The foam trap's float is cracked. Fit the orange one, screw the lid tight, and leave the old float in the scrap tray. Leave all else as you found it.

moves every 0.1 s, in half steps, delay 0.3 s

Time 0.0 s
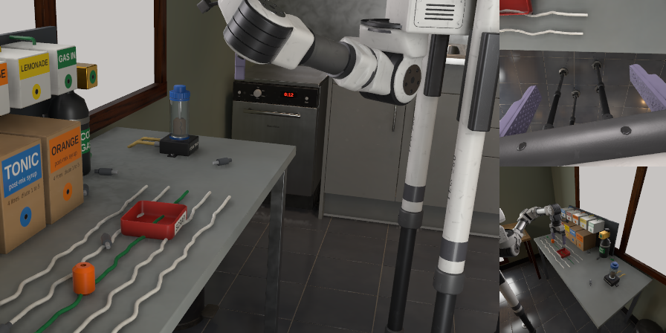C517 R497561612500600500500500600110e505528525

hold
B500498498
B501492495
B501483489
B502474483
B502468478
B502463475
B502460473
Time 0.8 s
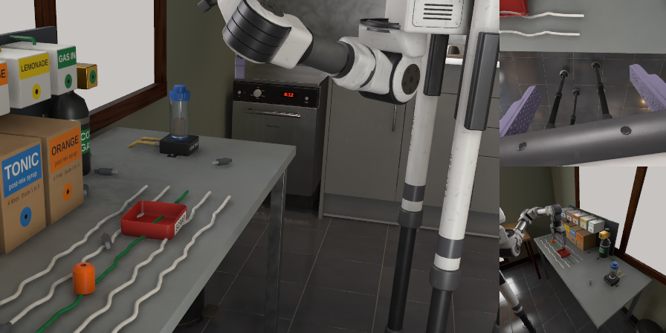C517 R497560616500600500501500600110e504528529

B502458472
B503459473
B502462475
B502467478
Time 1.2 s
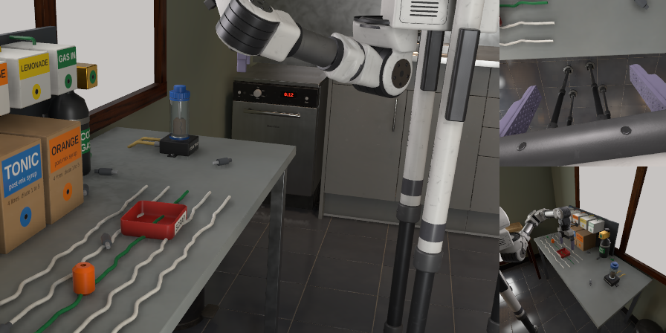C517 R499561636500600500507500600110e500528552

B501473482
B501481487
B501490493
hold
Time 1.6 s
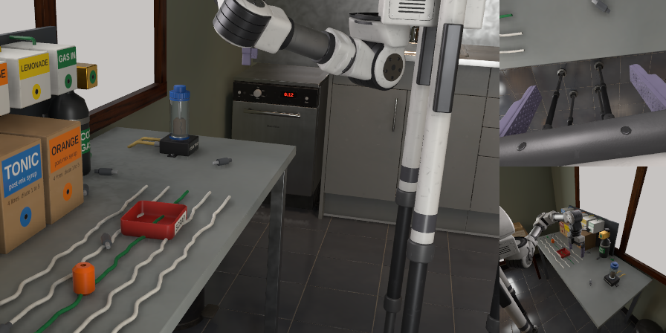C517 R503561664500600500515500599110e498528577

hold
hold
hold
hold
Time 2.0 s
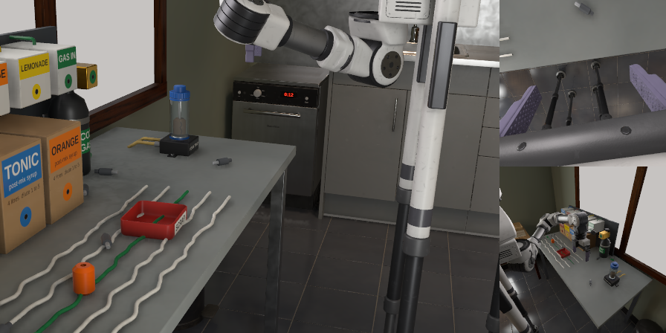C517 R505561673499600500517500598110e497528586

hold
R498500502
R485506518e501482510
R467514536e501466522
R448522557e488474543
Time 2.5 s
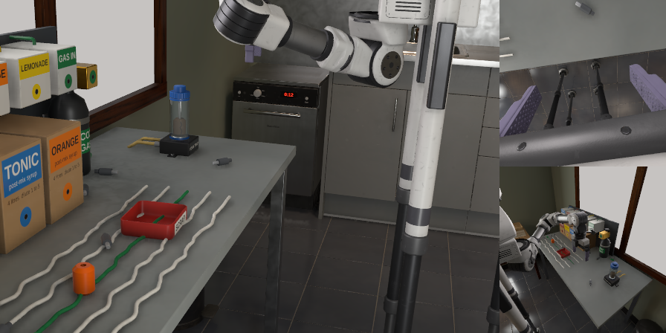C517 R505561672500600500517500598110e497528585

R434524569
R428528579
R426528580
R428530581
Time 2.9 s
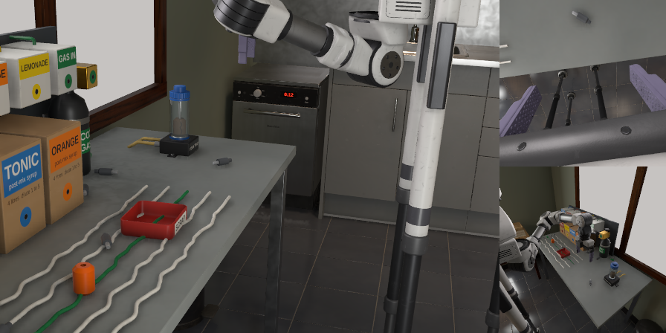C517 R499563678500600500517500599110e496524590

R426528580
R426530580
R426528580
R428530581
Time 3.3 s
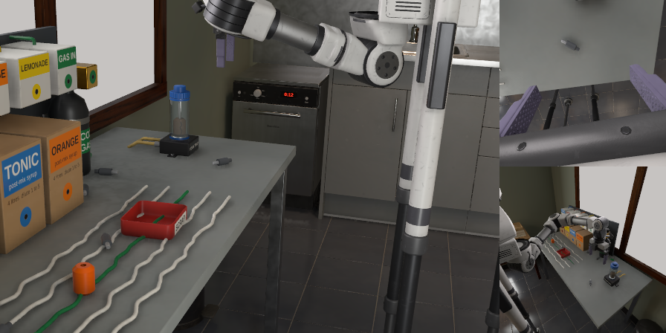C517 R487567692500600500517500599110e490526605

R428528579500500500500
R438524566
R453518550
R474510529
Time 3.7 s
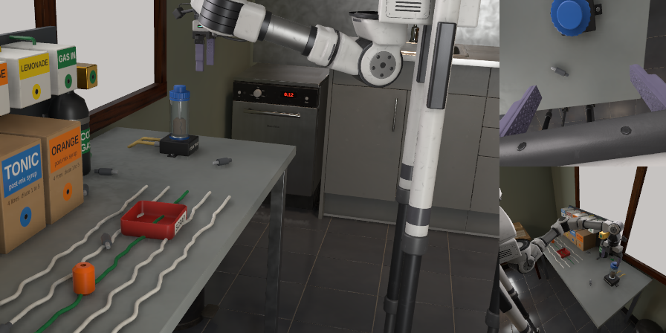C517 R470574710500600500517500599110e486529622

hold
hold
hold
R500500500
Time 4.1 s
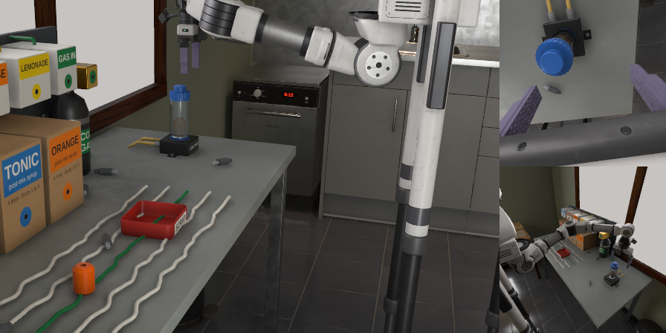C517 R461577720501600500517500599110e486532635

R498502498500500500470
R490506482
R480514467
R474528458
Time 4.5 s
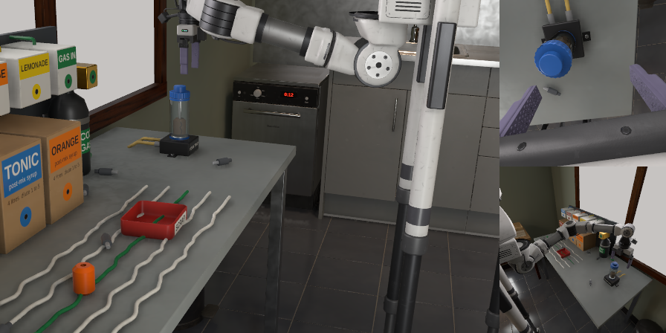C517 R461578721500600500517500599110e486532635

R475540460
R482550471
R490552482
R497552492
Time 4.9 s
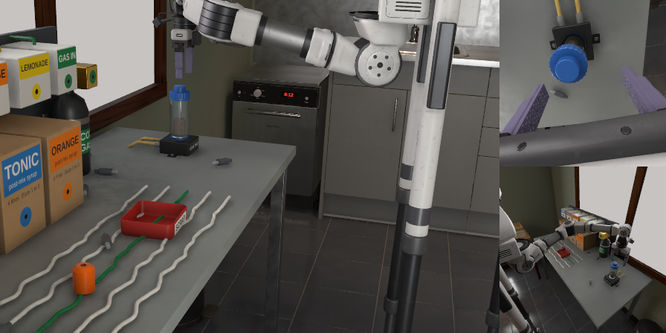C517 R457581714500600500517500599083e485534630

R501544496
R500528498
hold
hold
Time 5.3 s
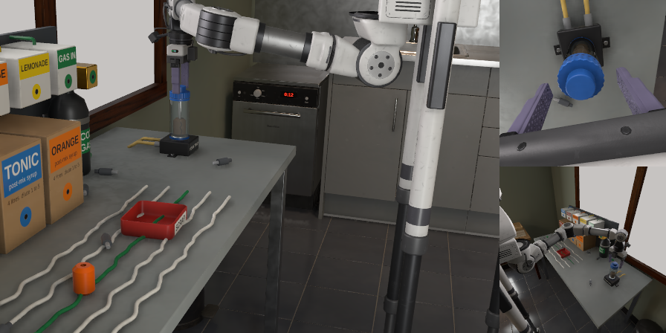C517 R455591711500600500517500599080e484539626

R500498502500500500465
hold
hold
hold
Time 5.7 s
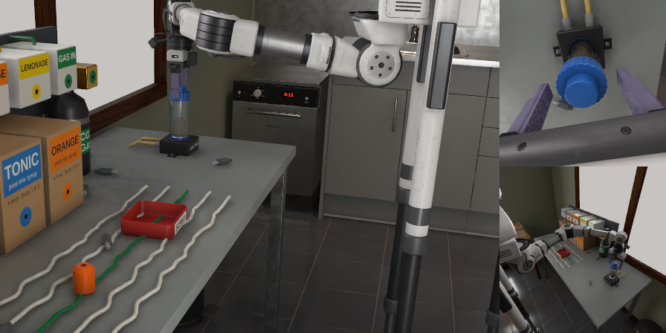C517 R455594711500600500517500599080e484541625

hold
hold
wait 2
R500500500
hold
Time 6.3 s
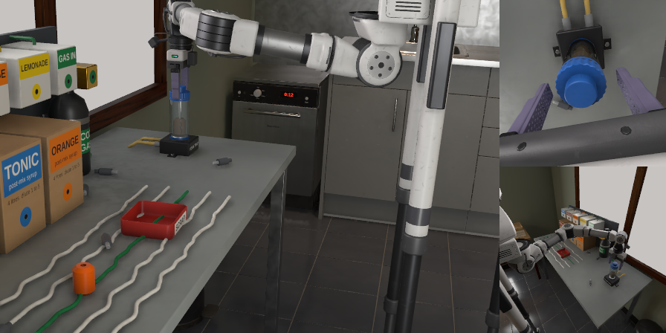C517 R455594711500600500517500599073e484540626

R500500502502494500500
R500500502502456500500
R500500502500414500500
R500500502500390502500
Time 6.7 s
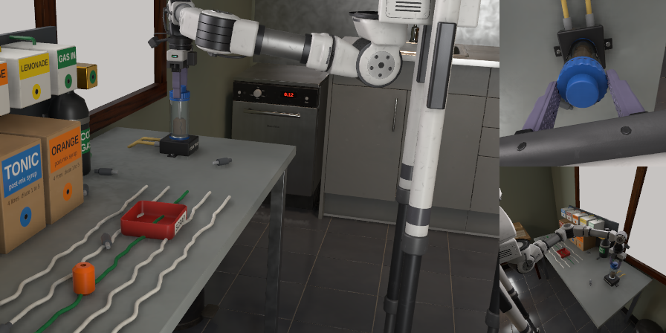C517 R455594711500600500517500599057e484540625

R500500502500384502500
R500500502500384502500
R500500500500384500500
R502500500500384500500
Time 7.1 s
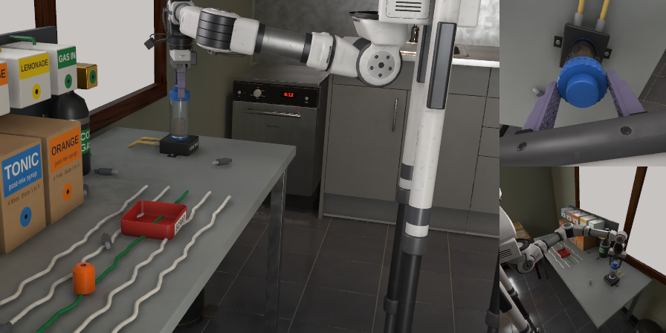C517 R455594711500600500470500595057e484539625

R502500500500382500500
R502500500500382500500
R502500500500384500500
R502500498498384502500
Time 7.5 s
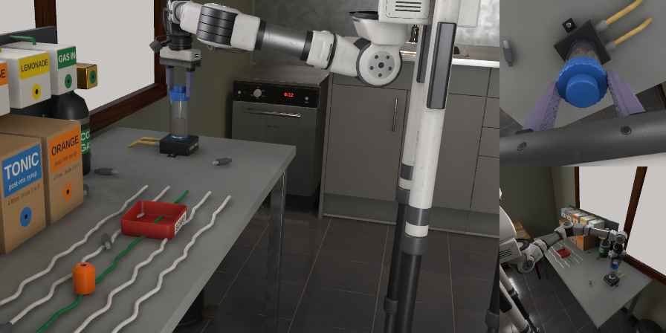C517 R454594711500600500411500545057e485537626

R502500498498384502500
R502500498498384500500
R504500499498384502500
R504500499498382502500
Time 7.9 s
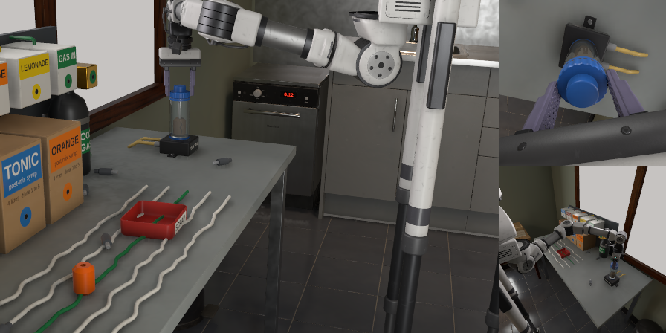C517 R454594711500600500406500467057e485534626

R504500499498382500500
R504500499498384500500
R504500499498384500500
R504500501498384500500
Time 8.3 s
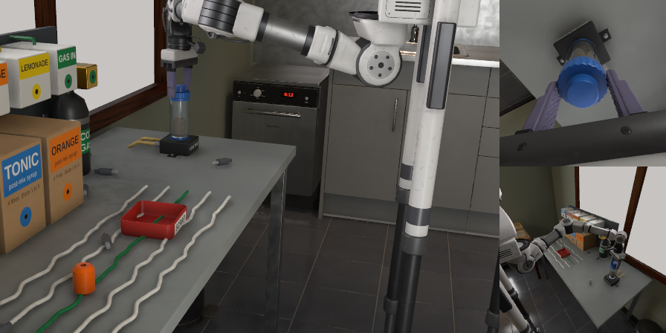C517 R454594711500600501449500414057e486530626

R504500501498384500500
R504500501498384500500e505486507
R504500501498384500500e501496504
R504500501498384498500
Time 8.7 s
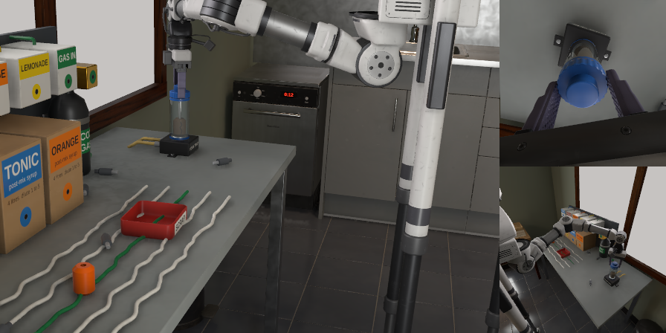C517 R454594711500600501526501404057e487526627

R504500501498390498500
R504500501498428498500
R504500503498468498500
hold
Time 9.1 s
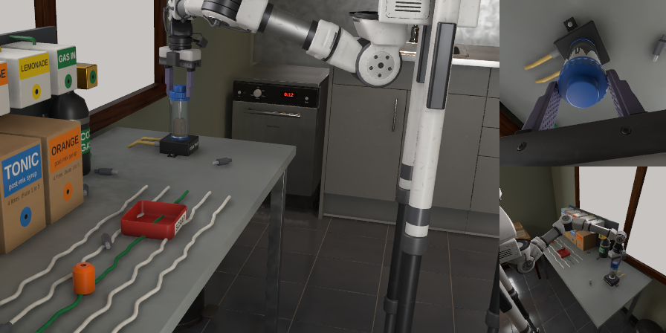C517 R454593711499600500592501460057e488524627

hold
R502500502500504498510
R502500502500512498500
R502500502500550498500
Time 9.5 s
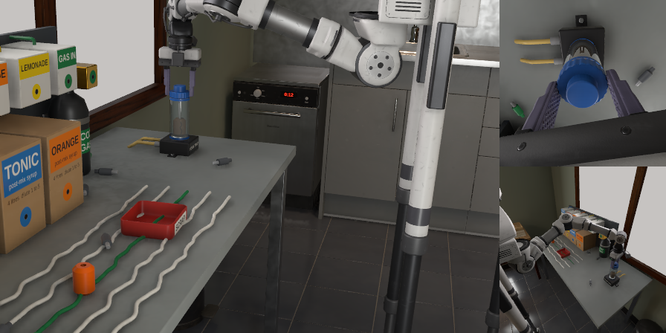C517 R454593711499600500600501493057e489522628

R502500500500590498500
R500500498500612498500
R500500500500616500500
R500500500500618500500
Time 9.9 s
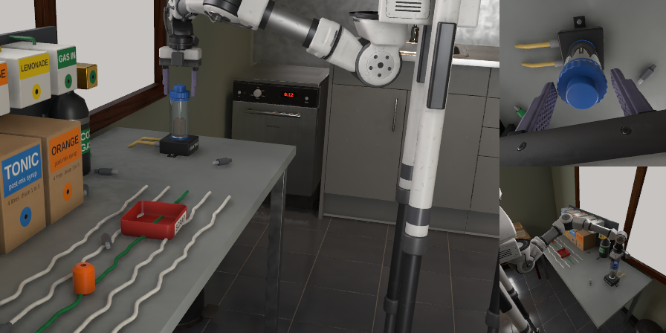C517 R455593711500600500598500480067e489523628

R500500500500618500500
R498500500500618498500
R500502500500618498500
R500502500500618500500
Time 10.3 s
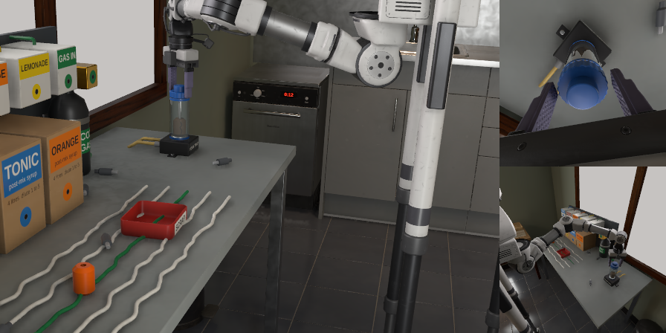C517 R455593711500600500555500417067e487527627

R500500500502616500500
R498500502502616500500
R500500500500618498500
R500502500500618500500
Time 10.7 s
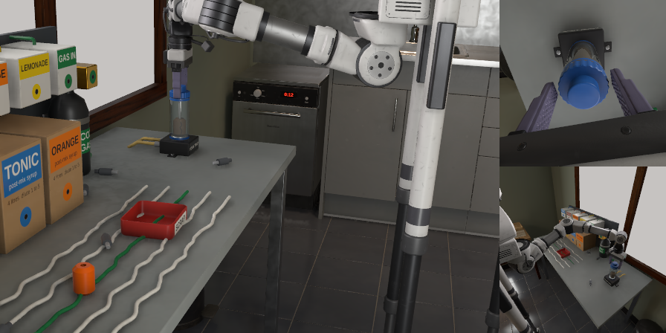C517 R455594711500600500478500403067e486531626

R500500502500618500500
R500500500500616500500
R500500500500618500500
R500500500500618498500
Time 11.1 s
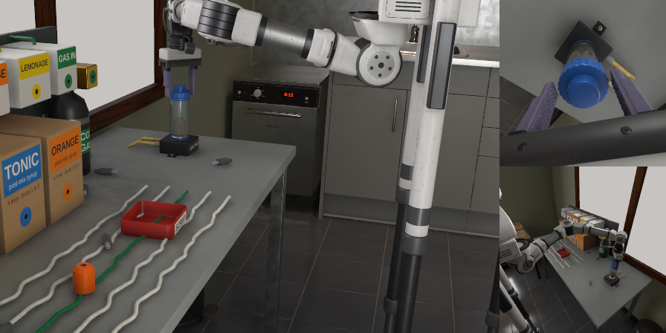C517 R454594711500600500414500449067e485534626

R500500500500618498500
R500500500500616500500
R500500500502616500500
R500500500500618500500
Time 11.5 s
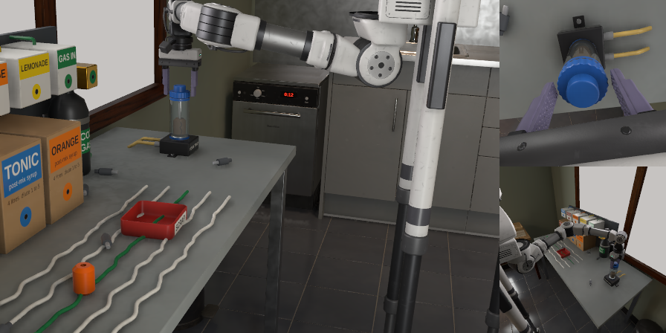C517 R454594711500600500404500526067e484537626

R500500500500618500500
R500500502500618500500
R500500500500618500500
R500500500500618500500
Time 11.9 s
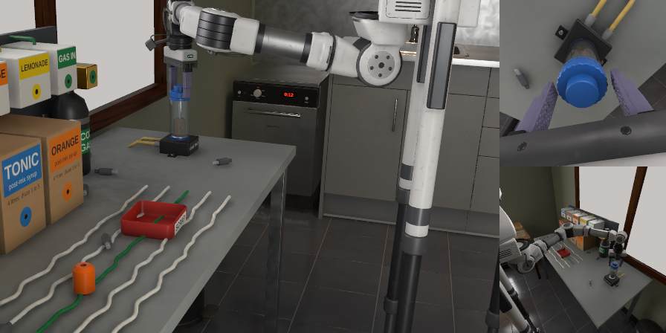C517 R454594711500600500452500588067e484540625

R500502500500616500500
R500502500500616500500
R500500500500610500481
R500500500500572500500
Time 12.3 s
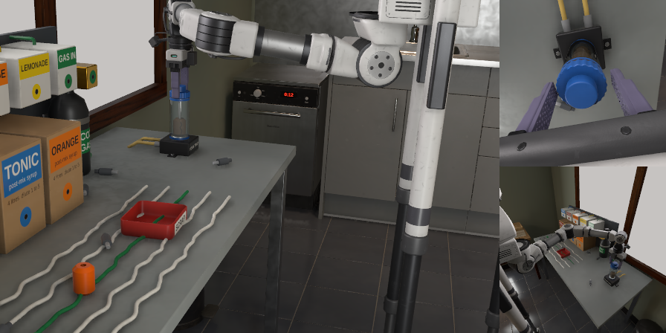C517 R454594711500600500530500595067e484541625

hold
hold
hold
hold
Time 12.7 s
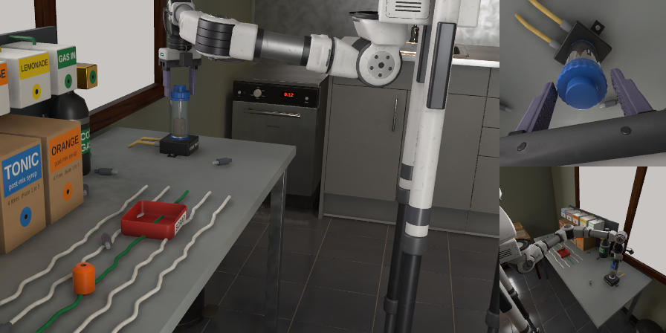C517 R454594711500600500584500553067e484543625

hold
hold
hold
R502498500500454500500
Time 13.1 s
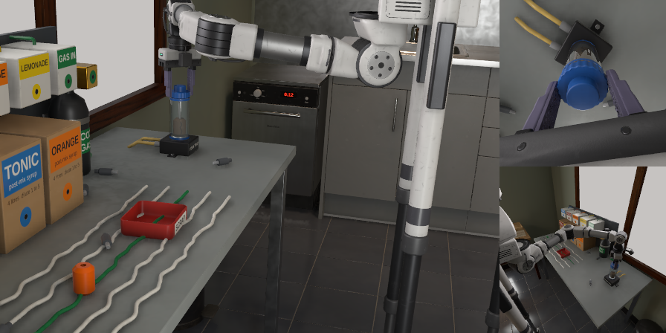C517 R454594711500600500585500552056e484543625

R502498500500408500500
R502498502500382500500
R502498502500380500500
R502498502500380500500
R502498502500380500500e500500502
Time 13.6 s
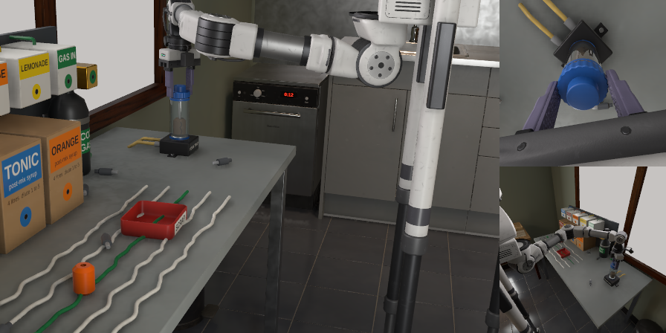C517 R454594711500600500567500574056e484542625

R502498502500380500500
R502498502500378500500
R502498502500378500500
R501498504500380500500
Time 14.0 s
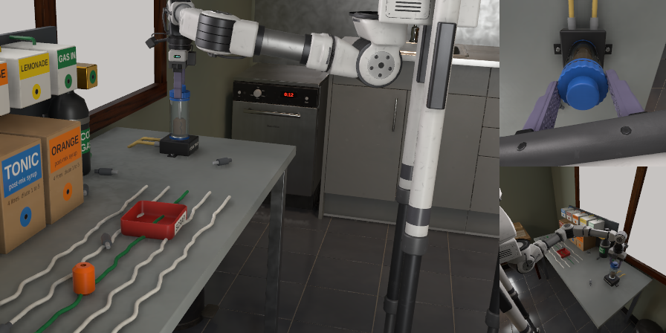C517 R454594711500600500492500600056e484541625

R501498504500380500500
R501498504500380500500
R501498504500380500500
R499498504500380500500
